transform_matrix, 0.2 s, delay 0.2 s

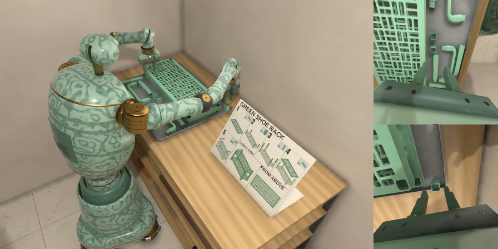R 688 -296 863, -1 0 -100, 97 -23 -1, 40. L 492 108 970, 0 1 -100, -90 45 0, 40. Base. Camera -378 -960 1825, 54 49 -68, 67 -74 -1
right matrix: 0.231 0.973 -0.011 0.688 0.973 -0.231 0.002 -0.296 0.000 -0.011 -1.000 0.863; gripper: 0.040
left matrix: -0.445 -0.895 0.000 0.492 -0.895 0.445 0.008 0.108 -0.007 0.004 -1.000 0.970; gripper: 0.040
base: 0.000 0.000 0.000

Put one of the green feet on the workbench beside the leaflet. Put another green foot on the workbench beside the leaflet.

right matrix: 0.229 0.973 -0.007 0.688 0.973 -0.229 0.002 -0.296 0.000 -0.007 -1.000 0.859
left matrix: -0.841 -0.541 0.003 0.491 -0.541 0.841 0.004 0.079 -0.005 0.002 -1.000 0.941
